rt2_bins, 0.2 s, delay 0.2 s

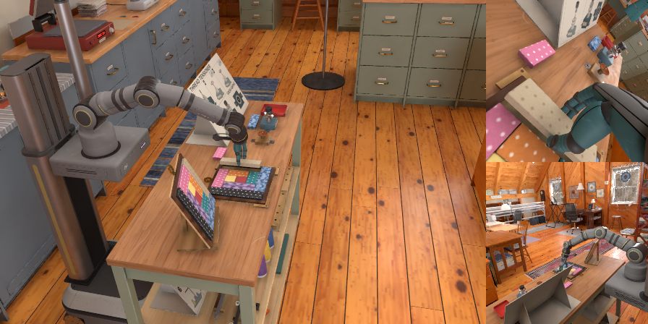R 575 132 831, 2 -18 -98, 0 98 -18, 35, tips 12 11 104, 17 58 105, 4 59 105. Base. Camera 982 -1286 1796, -23 80 -55, 97 24 -5

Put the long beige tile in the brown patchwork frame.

0 128 127 121 128 128 128 193 128 128 128 128 128 128 128 128 128 128 128 128
